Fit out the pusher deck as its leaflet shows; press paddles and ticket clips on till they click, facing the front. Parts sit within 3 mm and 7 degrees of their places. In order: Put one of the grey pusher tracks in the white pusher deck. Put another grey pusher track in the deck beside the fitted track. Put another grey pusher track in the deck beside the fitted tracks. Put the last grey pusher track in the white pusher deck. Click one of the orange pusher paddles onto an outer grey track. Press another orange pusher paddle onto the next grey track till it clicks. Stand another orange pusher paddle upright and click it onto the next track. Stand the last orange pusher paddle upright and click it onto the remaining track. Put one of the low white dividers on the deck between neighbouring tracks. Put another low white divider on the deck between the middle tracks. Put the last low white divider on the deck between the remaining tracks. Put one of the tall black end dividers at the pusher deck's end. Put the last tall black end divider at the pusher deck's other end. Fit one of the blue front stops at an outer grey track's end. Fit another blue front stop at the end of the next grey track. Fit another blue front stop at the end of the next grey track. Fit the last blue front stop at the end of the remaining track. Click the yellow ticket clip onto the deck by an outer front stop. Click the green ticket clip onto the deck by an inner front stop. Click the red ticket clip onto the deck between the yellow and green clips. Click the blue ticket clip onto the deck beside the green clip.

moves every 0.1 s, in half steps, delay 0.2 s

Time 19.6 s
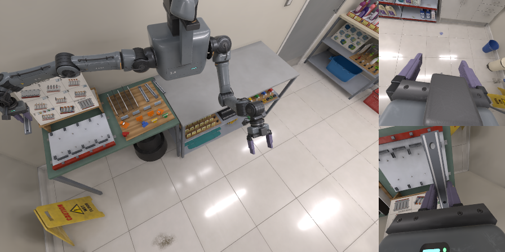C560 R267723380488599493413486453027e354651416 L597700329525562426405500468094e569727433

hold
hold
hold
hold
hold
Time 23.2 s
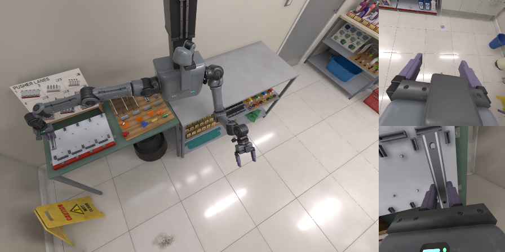C560 R266781380488599493413486453027e354710416 L597758329525562426405500468094e569785434

R500540500e500540500 L500542500e500540500
R500538500e500540500 L498540501e502540499
R499534498e500536500 L500534500e503538497
R499528498e500532500 L500526500e505534494
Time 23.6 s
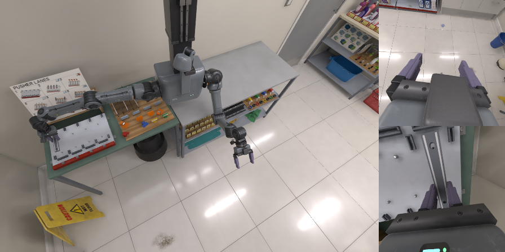C560 R266790380488599493413486453027e354719416 L597767329525562426405500467094e569794434

R500518500e500522500 L500518500e503522497
R500510500 L499512498e502512499
hold
L500502500
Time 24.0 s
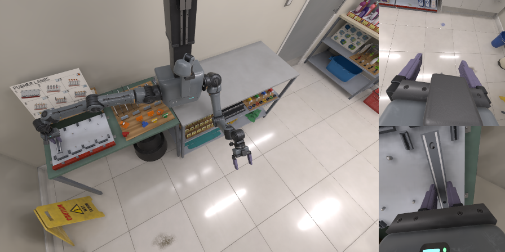C560 R266795380488599493413486453027e354724416 L597772329525562426405500468094e569800433

hold
hold
hold
R497512503500502500500
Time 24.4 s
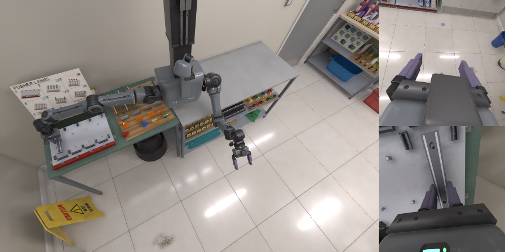C560 R266795380488599493413486453027e354724416 L597773329525562426405500468094e569800433

R497522505
R499526504
R499522503
R497518499
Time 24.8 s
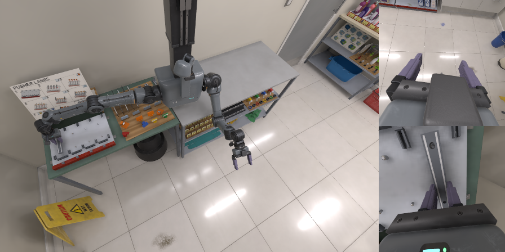C560 R266799380488599493412486454027e354727416 L597773329525562426405500468094e569800433

R498516501
R500510500
hold
hold
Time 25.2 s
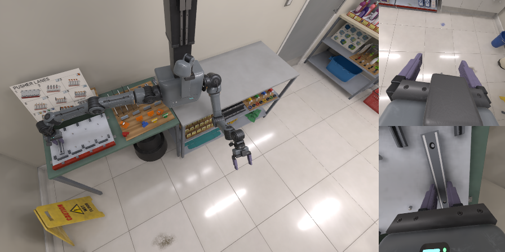C560 R266802380487599493413486454027e354729416 L597773328525562426405500468094e569800433

R501504502500502500512
hold
hold
hold
hold
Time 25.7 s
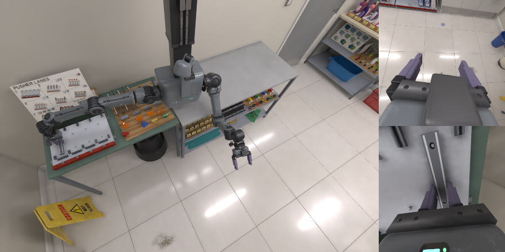C560 R265802380487599493412486454038e354729416 L597773328525562426405500468094e569800433

hold
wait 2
R502482499
R503458501
R502436506
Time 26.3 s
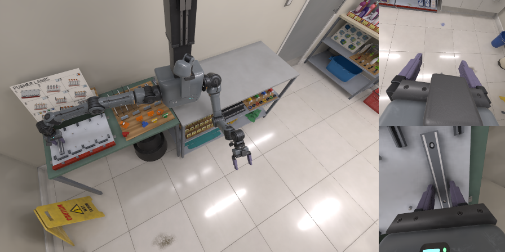C560 R266801380488599493412486454039e354728416 L597773329525562426405500468094e569800433

R507428517
R518432538501498497500
R532444561
R541462577503498495500
